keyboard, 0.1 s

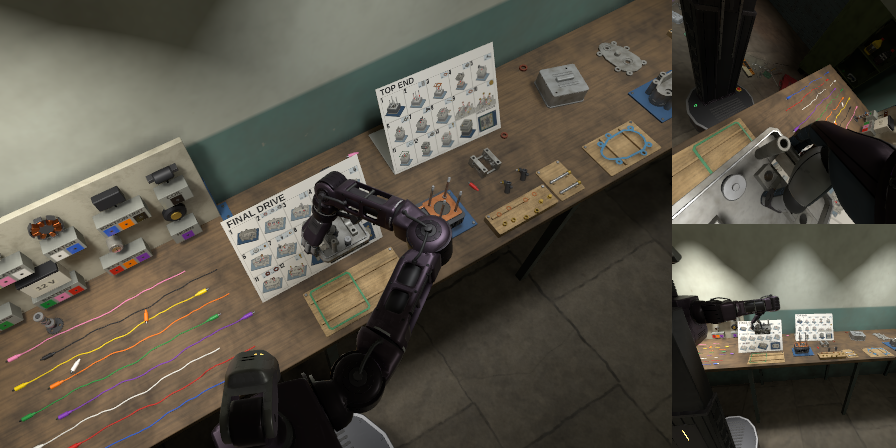R -84 1150 568, 21 96 17, -73 27 -63, 50, tips 13 9 104, 16 73 105, 3 71 105, -12 68 102, -25 67 92. Base. Camera 1407, -5 88 48, 100 5 0

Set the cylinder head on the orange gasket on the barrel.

> d1 x15 B -2 -14 0.0
